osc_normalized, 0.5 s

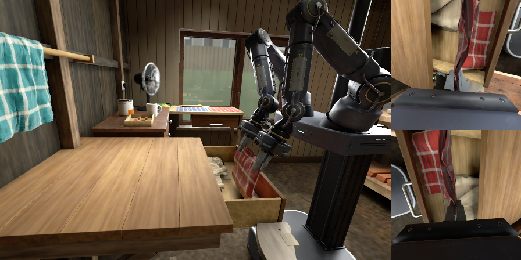R 438 39 853, 42 -1 -91, 91 -3 42, 3. L 444 207 852, 41 -1 -91, -91 3 -42, 8. Base. Camera 761 750 1156, -15 -95 -28, -99 15 4

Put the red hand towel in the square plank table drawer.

[0.126, -0.009, -0.131, 0.003, 0.015, 0.000, 0.99, 0.118, -0.003, -0.132, 0.000, 0.000, 0.000, 0.89, 0.000, 0.000, 0.000]
